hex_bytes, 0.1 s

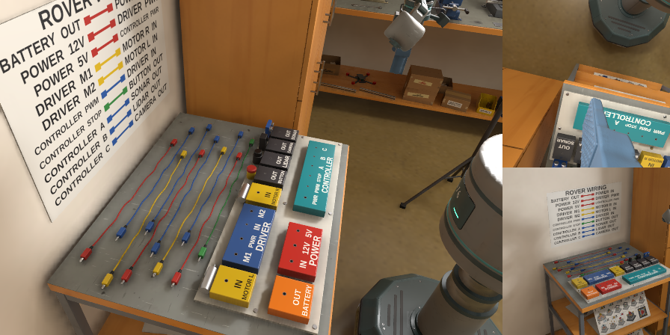R 409 417 925, 0 100 0, -30 0 -95, 90. Base. Camera 726, 4 65 76, 100 -5 0

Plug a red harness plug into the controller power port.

7F180F8038008008000008DF881813
